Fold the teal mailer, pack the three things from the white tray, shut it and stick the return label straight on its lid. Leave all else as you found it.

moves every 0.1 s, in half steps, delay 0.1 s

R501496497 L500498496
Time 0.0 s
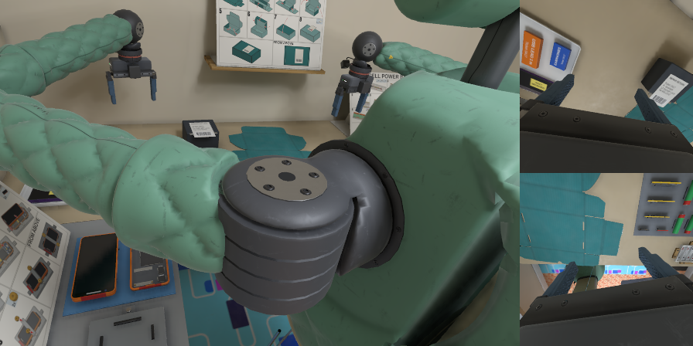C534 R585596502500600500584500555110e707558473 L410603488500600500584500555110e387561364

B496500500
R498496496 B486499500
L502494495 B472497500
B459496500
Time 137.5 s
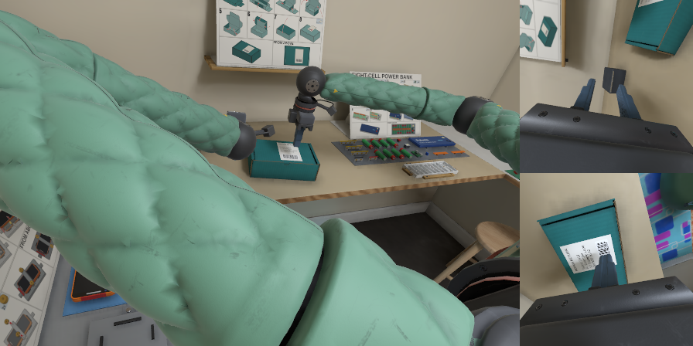C534 R545619481500600500508500400000e672569466 L491601456492534594503594466040e425519320

R596454515
R599458516
R596458515
R592460513
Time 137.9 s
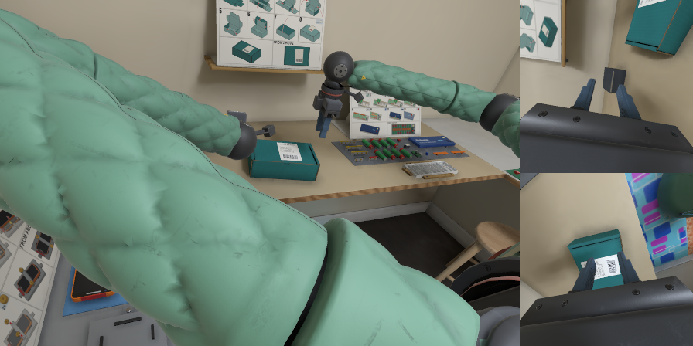C534 R562609484500600500508500400040e689565462 L491600456492534594503594466040e425519320

R580466510
R563472508
R534482505
R512492501
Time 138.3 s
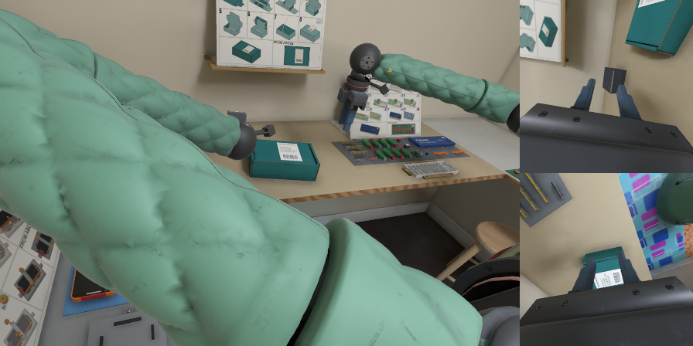C534 R582601487500600500509500400040e704562456 L491600456492534594503594466040e424519320

hold
hold
hold
hold
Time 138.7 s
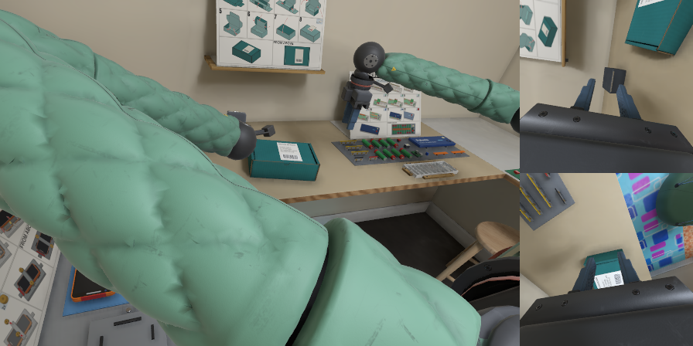C534 R584600488500600500508500400040e705562455 L491601456492534594503594466040e424520320

hold
hold
hold
hold
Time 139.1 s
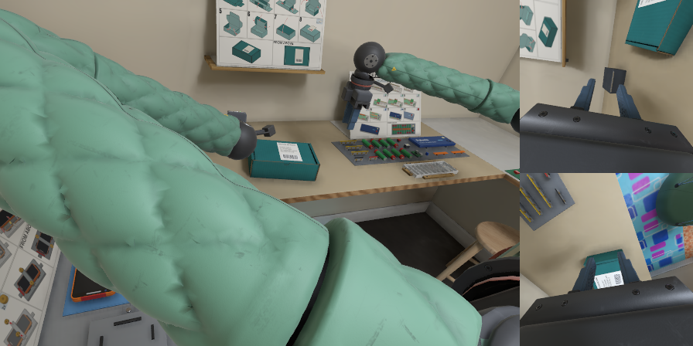C534 R584600487500600500508500400040e705562455 L491600456492534594503594466040e425519320

hold
hold
hold
hold
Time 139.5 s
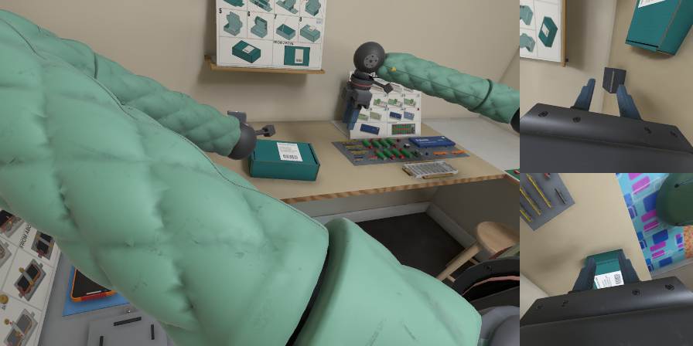C534 R584600487500600500508500400040e705562455 L491600456492534594503594466040e425519320

done
